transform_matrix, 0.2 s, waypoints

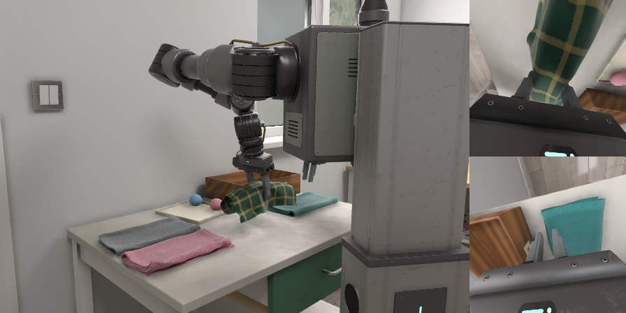R 678 -87 87, 14 10 -99, -82 -55 -17, 18. L 368 177 120, 15 -22 -96, 83 56 0, 48. Base. Camera -784 442 410, 98 -16 -15, -16 -99 0
right matrix: 0.559 -0.817 0.141 0.678 -0.829 -0.550 0.096 -0.087 -0.001 -0.171 -0.985 0.087; gripper: 0.018
left matrix: -0.536 0.831 0.147 0.368 0.802 0.556 -0.218 0.177 -0.263 0.002 -0.965 0.120; gripper: 0.048
base: 0.000 0.000 0.000

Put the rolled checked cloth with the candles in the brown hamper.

left matrix: -0.536 0.831 0.148 0.381 0.802 0.556 -0.218 0.173 -0.264 0.002 -0.965 0.132; gripper: 0.043
